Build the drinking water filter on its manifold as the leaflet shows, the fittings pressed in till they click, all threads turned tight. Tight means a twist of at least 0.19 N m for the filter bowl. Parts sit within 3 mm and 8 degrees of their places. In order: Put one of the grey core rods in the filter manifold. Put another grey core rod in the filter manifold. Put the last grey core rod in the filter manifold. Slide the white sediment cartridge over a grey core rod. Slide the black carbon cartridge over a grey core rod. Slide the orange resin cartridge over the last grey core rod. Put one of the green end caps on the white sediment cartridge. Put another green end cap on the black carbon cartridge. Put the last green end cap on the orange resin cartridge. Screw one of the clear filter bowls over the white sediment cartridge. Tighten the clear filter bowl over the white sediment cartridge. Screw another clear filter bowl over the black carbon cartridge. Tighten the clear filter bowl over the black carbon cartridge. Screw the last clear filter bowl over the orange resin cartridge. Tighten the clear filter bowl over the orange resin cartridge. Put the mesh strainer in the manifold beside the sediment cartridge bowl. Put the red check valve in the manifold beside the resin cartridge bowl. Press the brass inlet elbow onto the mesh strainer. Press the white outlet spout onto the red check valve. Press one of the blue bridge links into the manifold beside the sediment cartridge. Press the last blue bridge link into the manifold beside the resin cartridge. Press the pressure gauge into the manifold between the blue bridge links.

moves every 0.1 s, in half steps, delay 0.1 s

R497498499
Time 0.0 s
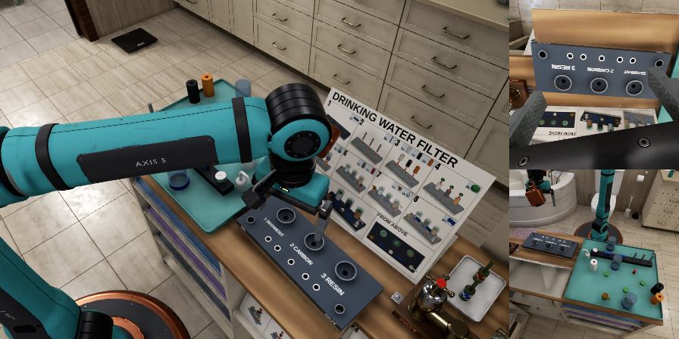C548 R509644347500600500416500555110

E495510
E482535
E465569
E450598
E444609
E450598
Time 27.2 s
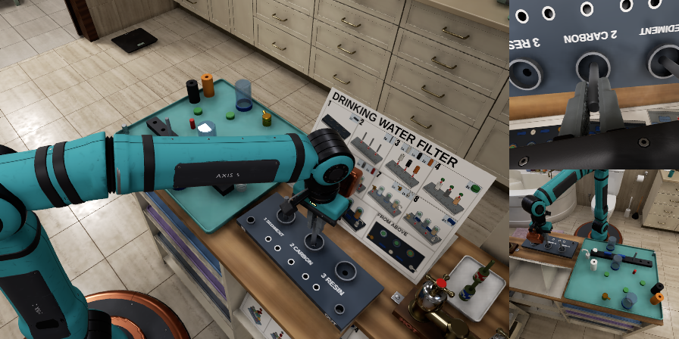C548 R527685370500600500427501569011

R497518500
R497498500
hold
hold
hold
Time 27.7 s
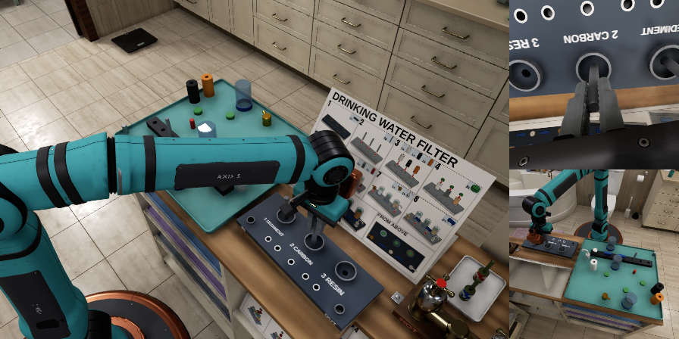C548 R527686370501600499427501569011

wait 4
R497500500
R497504500
R497508500
R497512500
R496512498501500501500
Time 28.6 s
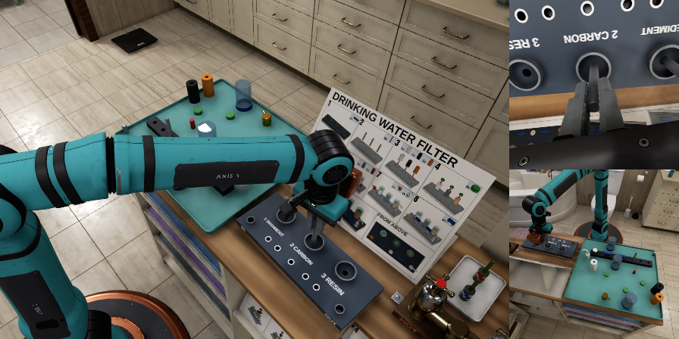C548 R527686370501600499427501569011

R496512498
R496512498
hold
R497506500
hold
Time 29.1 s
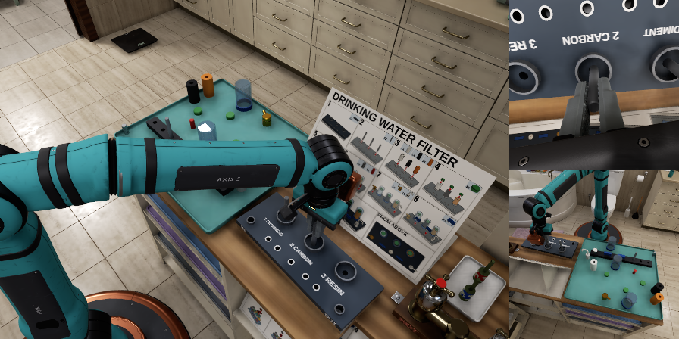C548 R527689370501600500427501569011

hold
hold
R497498500500500500517
hold
hold
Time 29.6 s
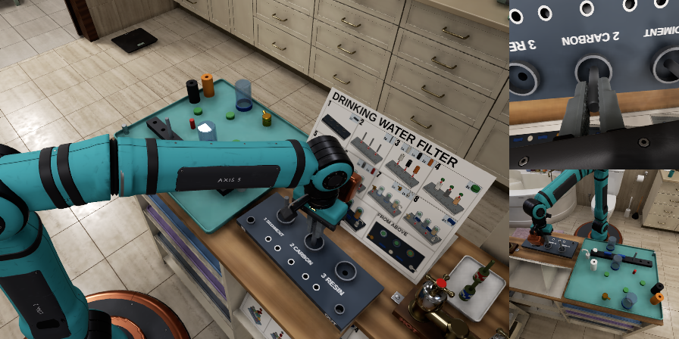C548 R527689370501600500427501569019

hold
R497494500
R497474500
R497448500
R494428503
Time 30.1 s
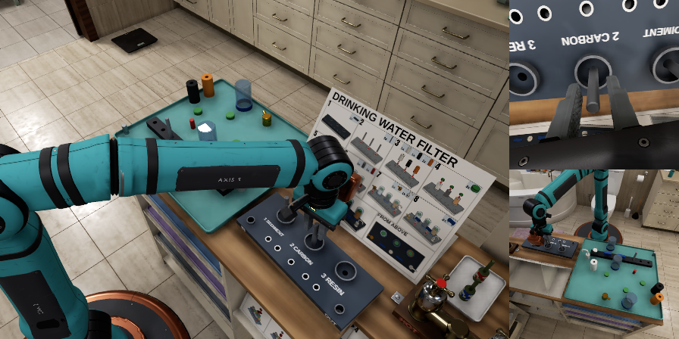C548 R527689370500600500427500569028

R488420508
R467430529
R442444552
R417460578
R400474595
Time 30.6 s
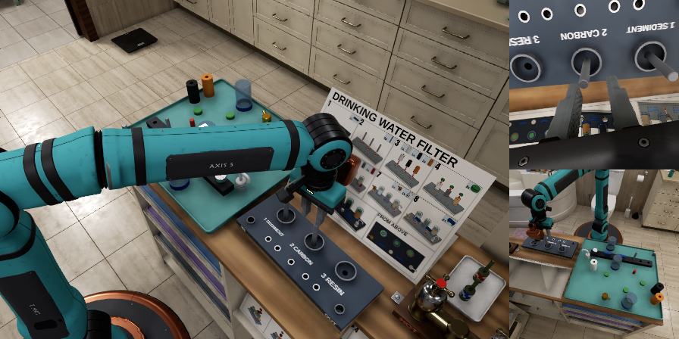C548 R524677373501600500427501569028

R391484606
R387492610
R384496613
R384498613
R382500614
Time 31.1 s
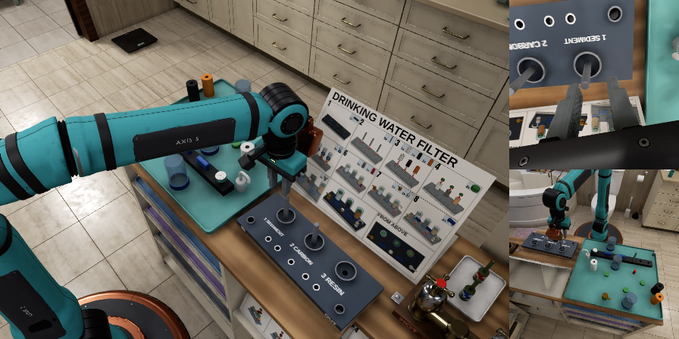C548 R505674392501600499427501569028

R384500613
R384500613
R384500613
R382500611
R384500613
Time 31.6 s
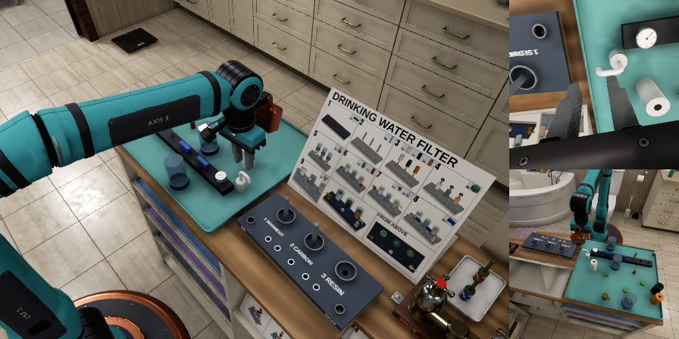C548 R484674413501600499427501569028

R384500613
R384500613
R382500614
R384500613
R382500614
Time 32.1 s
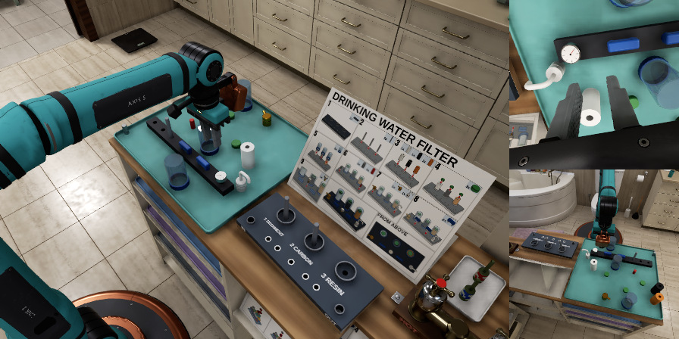C548 R463674434501600499427501569028

R385500614
R385502614
R385506614
R388512609
R395518602
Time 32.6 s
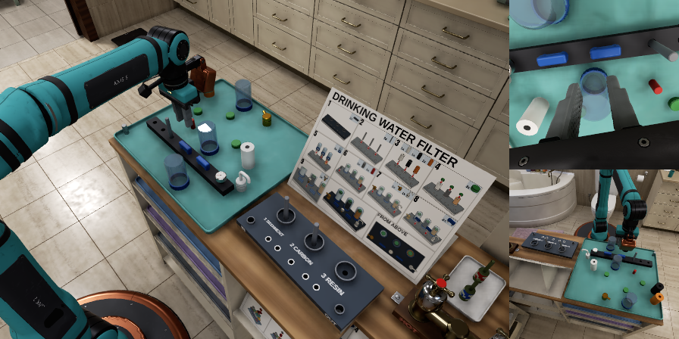C548 R442675455501600499427501569028

R416528583
R440532559
R464526534
hold
hold
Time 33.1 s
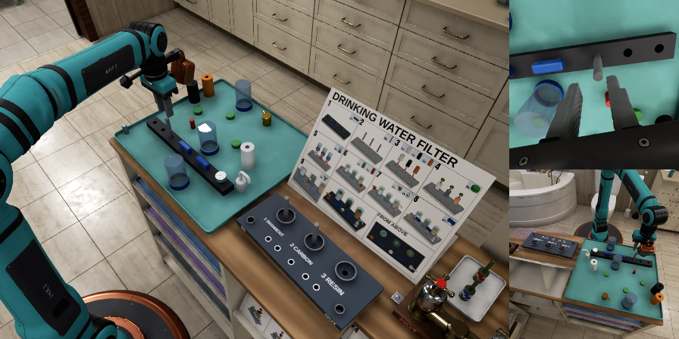C548 R427679470501600499427501569028

hold
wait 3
R502498496
R503498497
hold
hold
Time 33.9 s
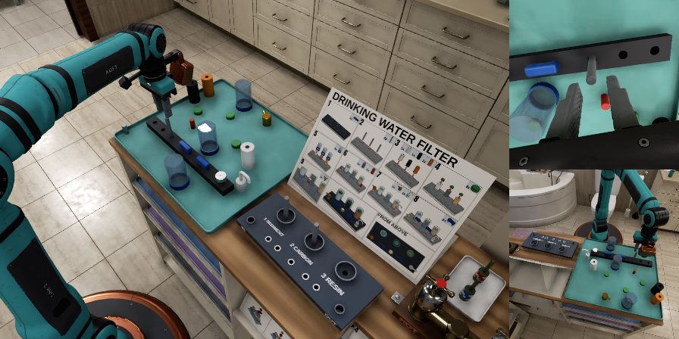C548 R426680471501600500427501569028

R500498497
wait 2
R500514497
R502532496
R502552496
R500560494
R500556494
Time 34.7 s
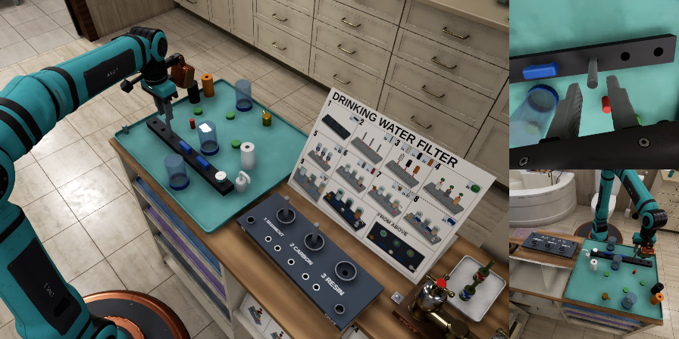C548 R426684470500600500427501569028

R500546494
R502530496
R500516497
R500506497
hold
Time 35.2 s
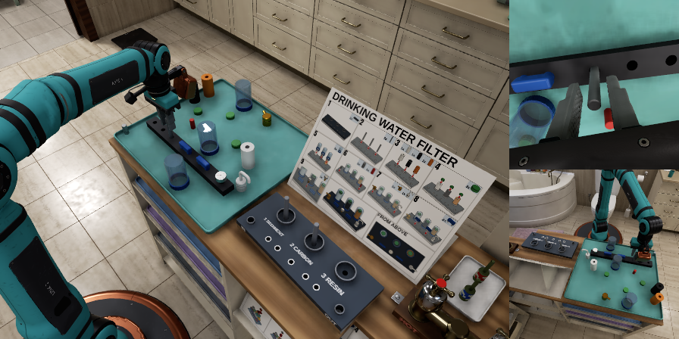C548 R426693470500600500427501569028

hold
hold
R500498497500500500472
hold
hold
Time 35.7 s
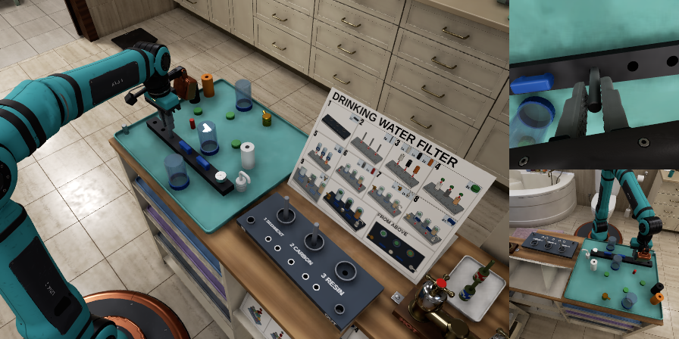C548 R426693470500600500427501569011

hold
R499484499
R499458499
R506432492
R517416481
R538414459
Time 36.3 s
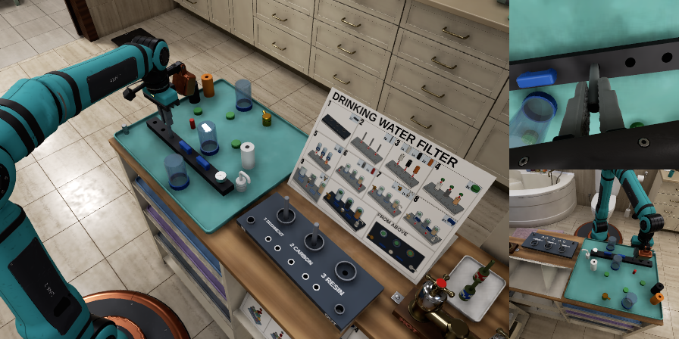C548 R426688470500600500427500569011

R564420434
R586432410
R600446394
R609458385
R611466381
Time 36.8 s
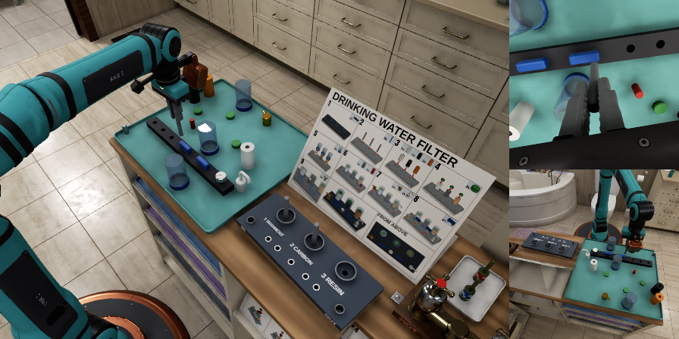C548 R439674456500600500427500569011

R613472381
R613474381
R615476380
R614476378
R613476378
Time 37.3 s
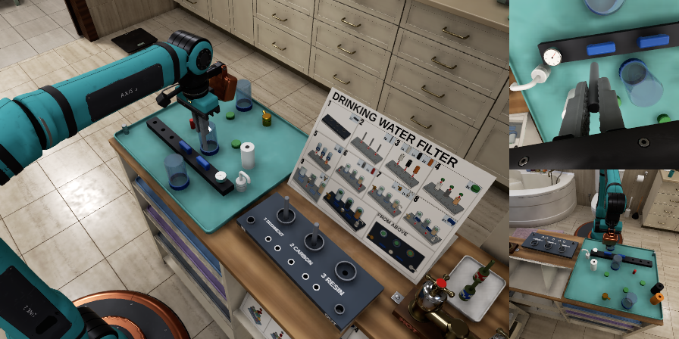C548 R461669435500600500427500569011

R612476380
R613476381
R613474381
R615474380
R615476380
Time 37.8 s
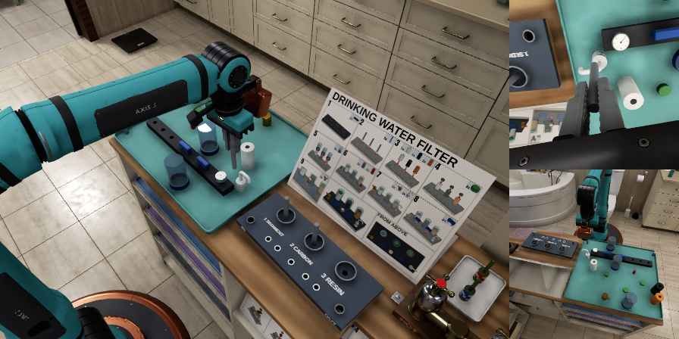C548 R482665413500600500427500569011

R614476378
R613476381
R612476380
R613476381
R615476380
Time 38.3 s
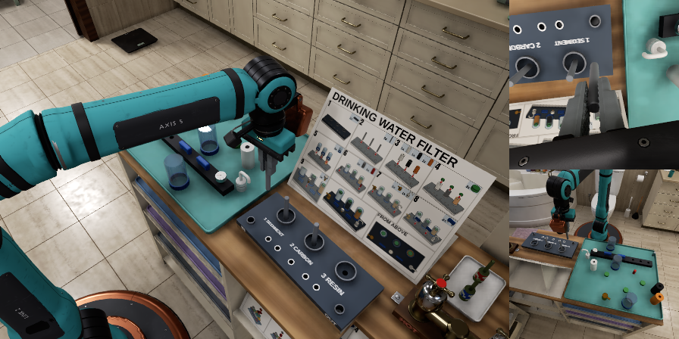C548 R503661391500600501427500569011

R613476381
R613478381
R612480380
R612492383
R608512387
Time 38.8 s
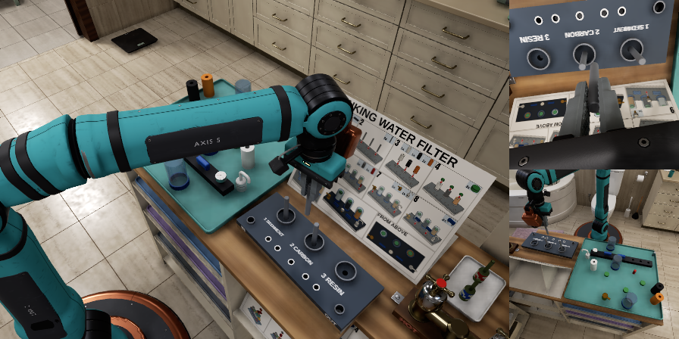C548 R524657370500600500427500569011

R597540396
R584572412
R564600431
R544620453
R525620471500498500500
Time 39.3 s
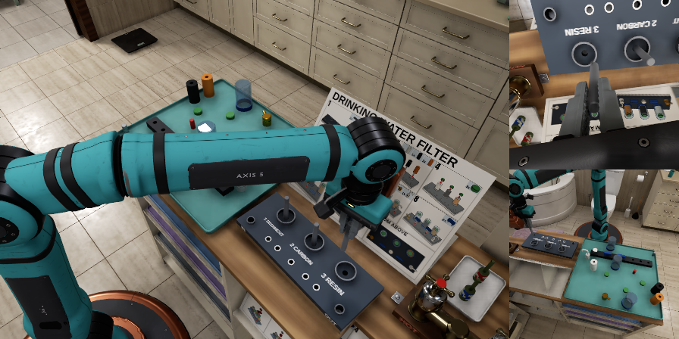C548 R541667352500600500427500569011

R512602486
R504572493
hold
R499518499
hold
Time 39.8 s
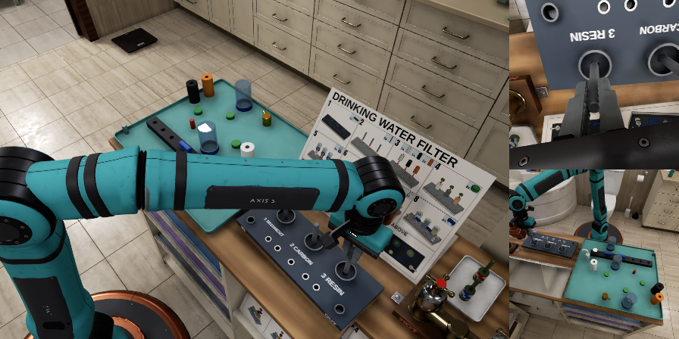C548 R544683350500600500427500568011

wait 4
R497496500
R496496501
hold
hold
hold
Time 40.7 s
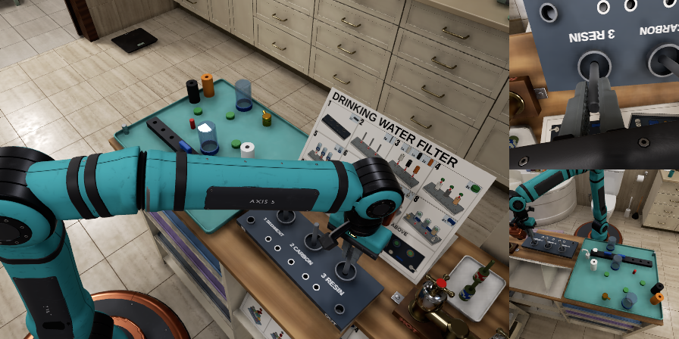C548 R543684350500600500427500568011

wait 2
R497500500
R497502500
R497506500
R497508500
R497510500
R497512500
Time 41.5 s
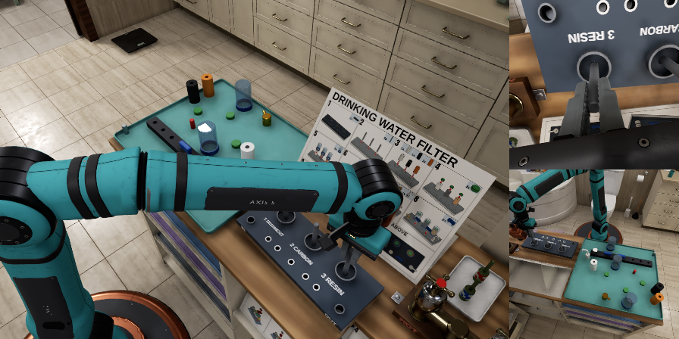C548 R543685350500600500427500568011

R497512500
R497514500
R497514500
R497512500
R497512500
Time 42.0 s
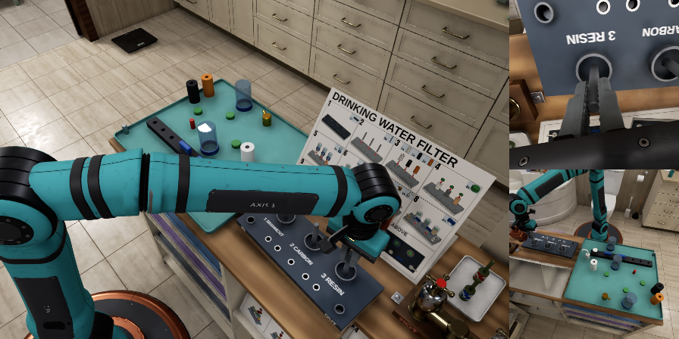C548 R543688350500600500427500568011

R497510500
hold
hold
hold
R497498500
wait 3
R497498500500500500540
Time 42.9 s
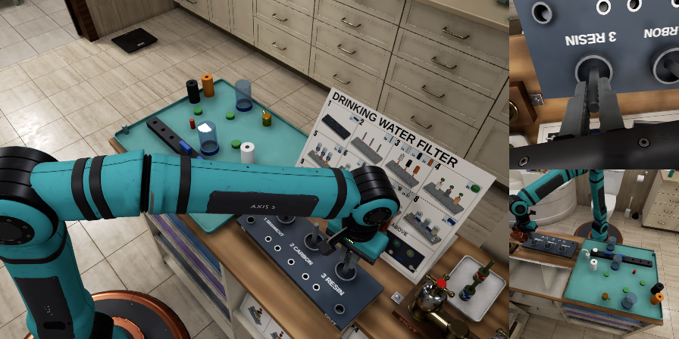C548 R543689350500600500427500568011

R497498500500500500540
R497496500500500500539
R499496499
hold
hold
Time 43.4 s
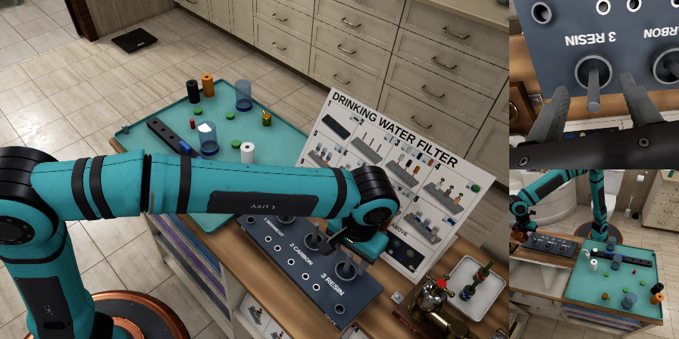C548 R543689350500600500427500568055

R497488500
R497464500
R496440501
R494424505
R485424519
R469438548
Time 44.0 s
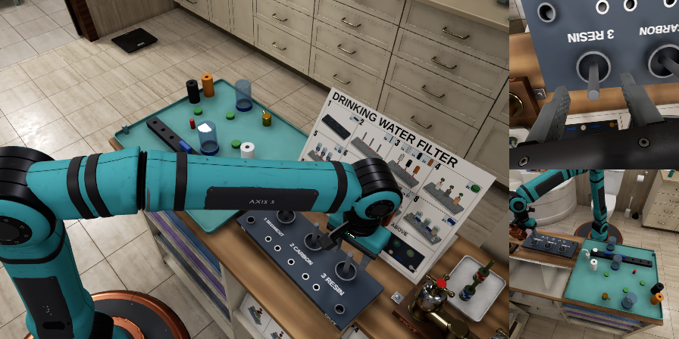C548 R543683350500600500427500568055

R451456579
R431474608
R422488625
R415498634
R413504638
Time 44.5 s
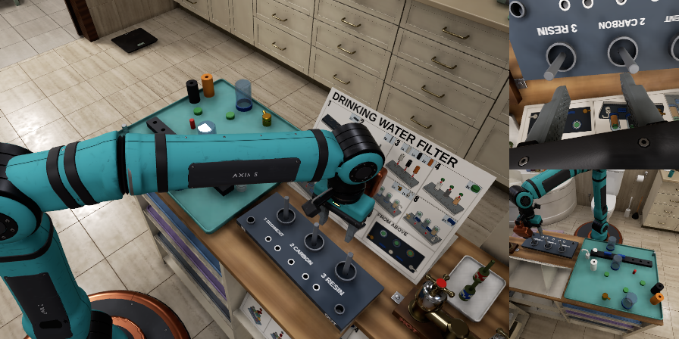C548 R535675364500600500427500568055

R413506638
R413508641
R413510641
R413510641
R412510640
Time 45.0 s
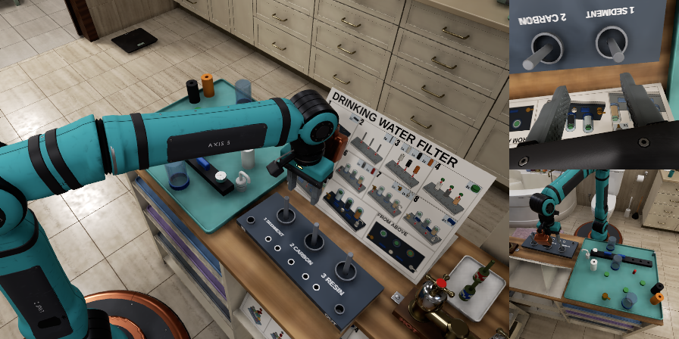C548 R520677390500600499427501568055

R412510640
R413510641
R413510641
R413512641
R413516639
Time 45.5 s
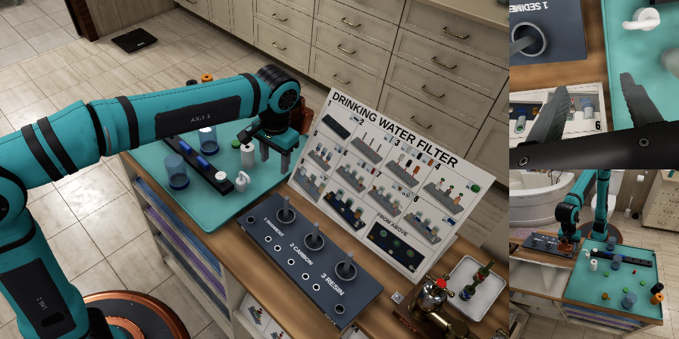C548 R504679416500600499427501568055

R416522633
R427528618
R443534591
R461534561
R479526533
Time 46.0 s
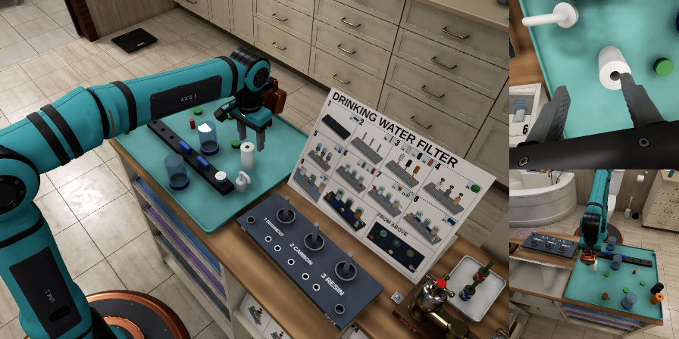C548 R490683440500600499427501568055

hold
hold
hold
R497498500
hold
R497504500
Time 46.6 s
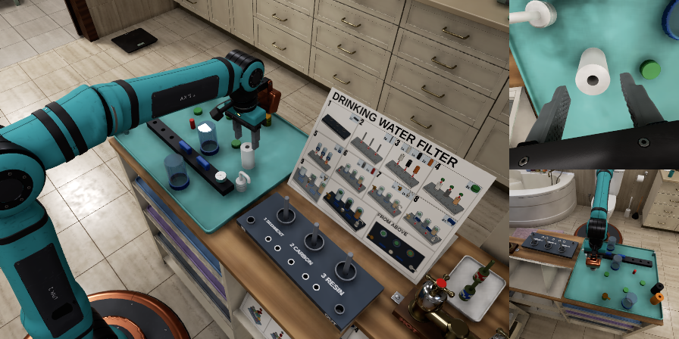C548 R487687444500600500427500568055

R499518499
R499534499
R500548497
R500552497
R499548496
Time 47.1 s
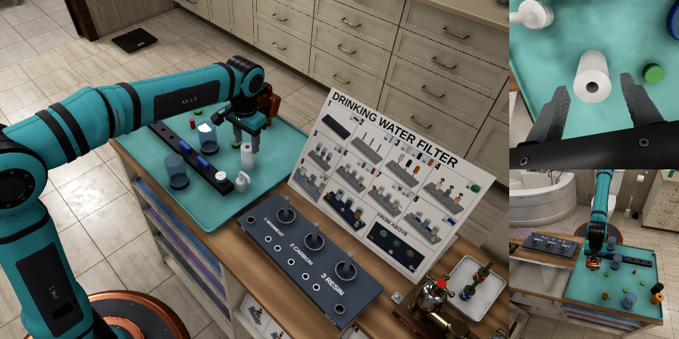C548 R487692444500600500427500568055

R497538497
hold
R499510499
hold
hold
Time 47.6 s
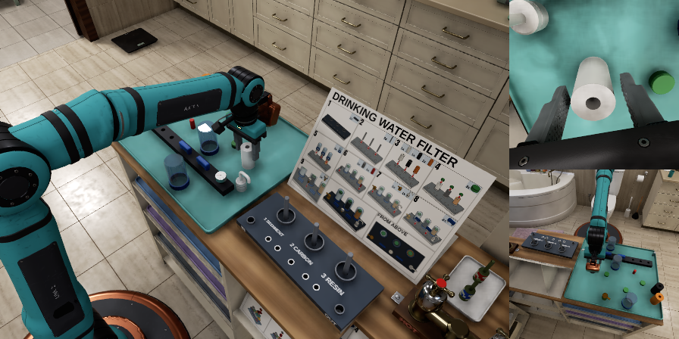C548 R487698444500600500427500568055

hold
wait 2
R497498500500500500460
R497498500500500500460
R499498499500500500460
R499498499500500500490
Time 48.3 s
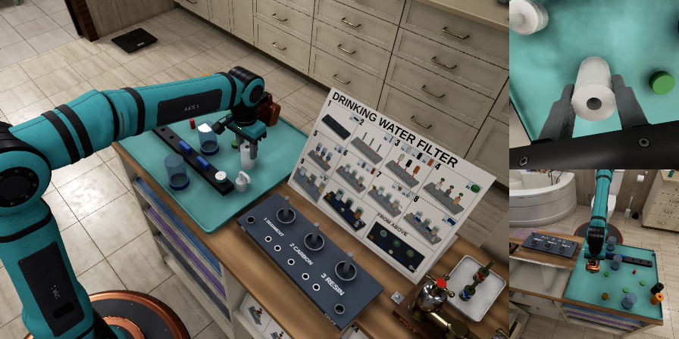C548 R487698444500600500427500568038

R500490497500500500490
R503468492500500500490
R508444476
R522422447
R534412416
R546410391
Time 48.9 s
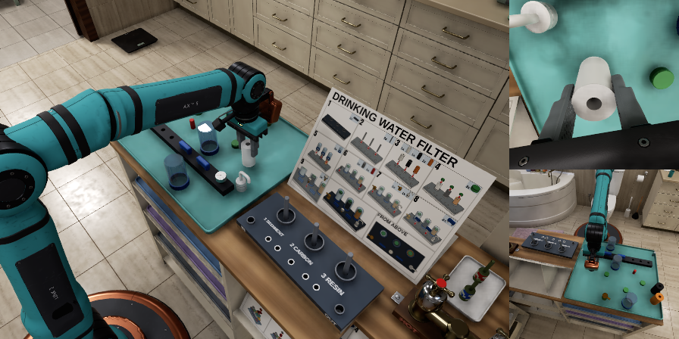C548 R488692441500600500427500568038

R552412377
R557416370
R558418366
R558422363
R558426363
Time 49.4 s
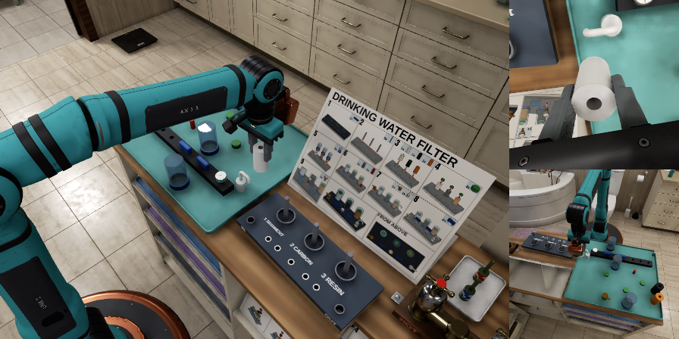C548 R498677420500600501427499568038

R558430363
R555442372
R548462390
R535484415
R522510447
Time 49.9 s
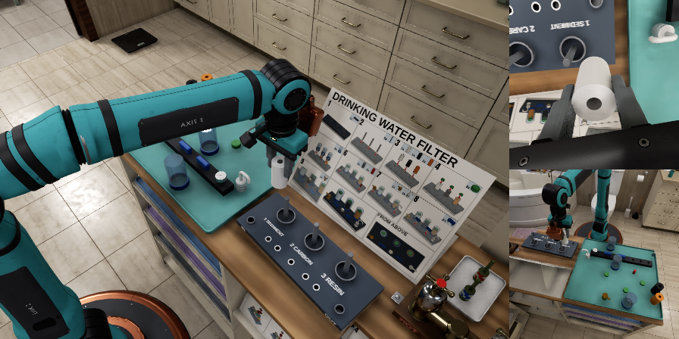C548 R509665396500600501427499568038

R509524472
R502522487
hold
hold
hold
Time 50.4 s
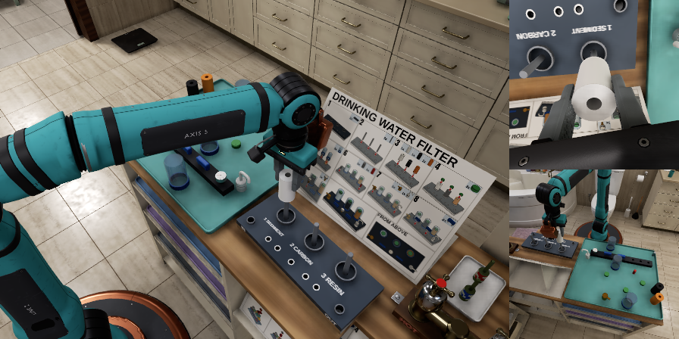C548 R512668389500600500427500568038

hold
R497500500
R500504500
R500510500
R499514499
R497522500
